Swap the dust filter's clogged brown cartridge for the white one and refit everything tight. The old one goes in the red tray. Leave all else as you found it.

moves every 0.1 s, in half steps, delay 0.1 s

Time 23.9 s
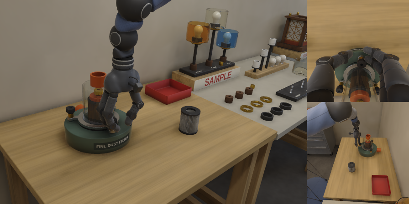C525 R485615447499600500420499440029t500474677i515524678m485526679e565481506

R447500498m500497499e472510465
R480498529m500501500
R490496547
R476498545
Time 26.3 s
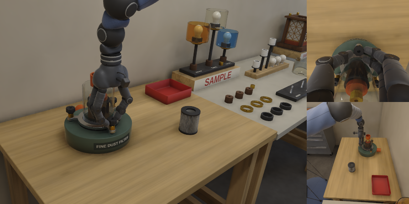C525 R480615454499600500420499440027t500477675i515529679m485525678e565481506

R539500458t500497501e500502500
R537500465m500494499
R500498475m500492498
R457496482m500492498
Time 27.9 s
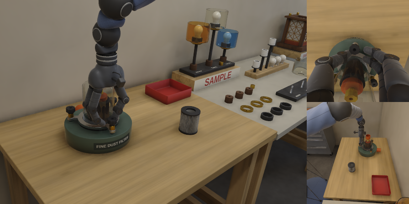C525 R473615455500600500420500440031t500472677i515525678m485525678e562483502

R554498510t500506498
R560496490e524490528
R546496465t500499501
R543498457t500497501i500493499
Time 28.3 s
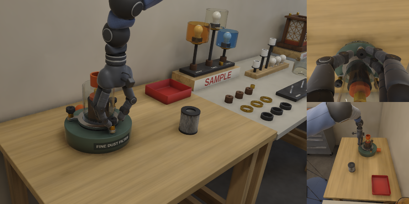C525 R482615452499600500420499440030t500477676i515527678m485532679e566480507

R541500462i500498500m500492499
R490498468t500498500m500489498
R439498473m500489497e458516446
R446500500m500497499
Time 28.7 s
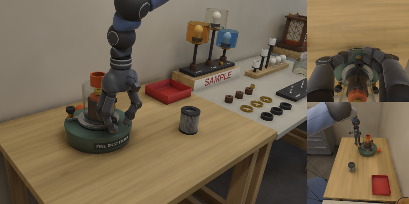C525 R480615446500600500420500440028t500474676i515525678m485524678e562481502

R484500535m500501500
R492496549t500501500
R477496541
R468498518t500505499
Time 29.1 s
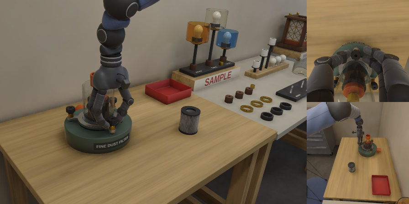C525 R476615453500600500420500440032t500470677i515525678m485524678e563483503

R473498506t500505499
R510496505t500505499e504498507
R550494505t500505499e524488530
R557494486t500504499e520492525
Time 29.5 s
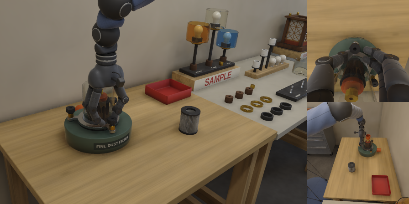C525 R477615455500600500420500440028t500475676i515525678m485524678e564481505

R544498465t500499500e504500507
R538500461i500496499
R537500465
R500498473m500491499
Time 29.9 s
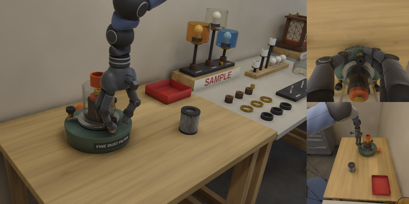C525 R486615448499600500420500440031t500474676i515525678m485531679e566480507

R457496482m500491498
R455498504m500496499
R477500528m500501500e497504497
R484498536
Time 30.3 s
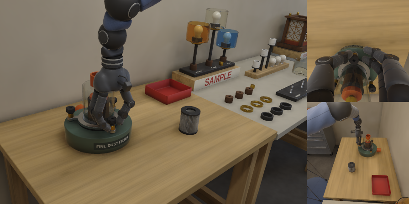C525 R479615449500600500420500440030t500471677i515525678m485523678e563481503

R475496533
R467498517
R471498507t500504499
R510498505t500505499
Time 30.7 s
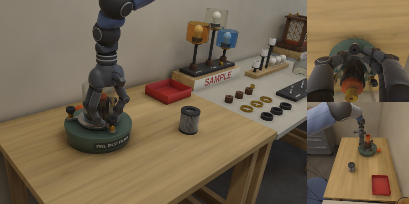C525 R473615455500600500420500440032t500471677i515525678m485525678e562483502

R550496505
R557494486e520492525
R542496466t500499500e503496503
R537498459e499498498
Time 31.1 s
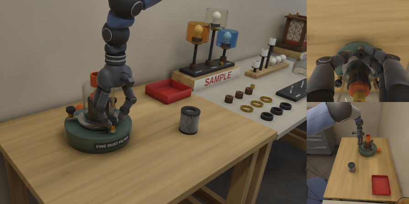C525 R482614452499600500420499440031t500475676i515526678m485531679e565480506

R537500463m500493498
R498498473m500491498
R457498482m500491498
R455500504m500497500
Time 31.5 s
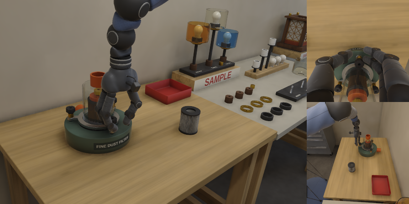C525 R482614447499600500420500440028t500474676i515525678m485524678e563481503

R475500529m500501500
R484496536
R476496531e497504497
R469498516t500504499
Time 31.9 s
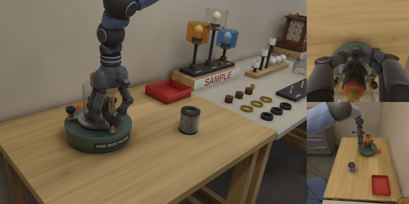C525 R476615454500600500420500440032t500471677i515525678m485525678e563482503

R472498505
R510498505t500504499
R549496508
R543494497t500503500
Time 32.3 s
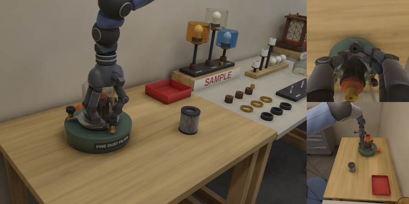C525 R477615456500600500420500440028t500474676i515525678m485525678e565482506

R517496482t500500501
R500500481t500499501
Rt500498500
hold
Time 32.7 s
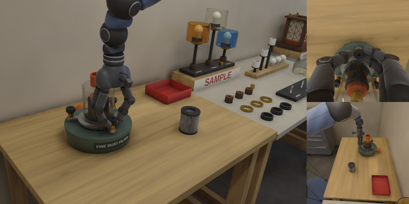C525 R479615453500600500420500440028t500474677i515525678m485525678e564482505

Rt500505500i500495500m500497501
Rt500505500m500496500
Rt500505500i500495500m500495500
Rt500502499i500498499m500498499
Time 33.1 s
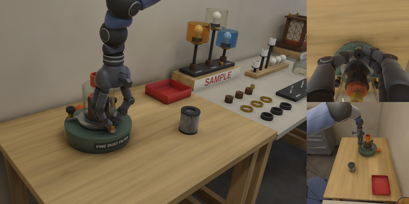C525 R479614453500600500420500440022t500478677i515522679m485522678e564482506

Rt500505498i500496498m500497499
Rt500508497i500494498m500495498
R501496497500496500500t500508497i500493498
R501494497500484500500t500509497i500492498m500494498e497492490
R501492497500470500500
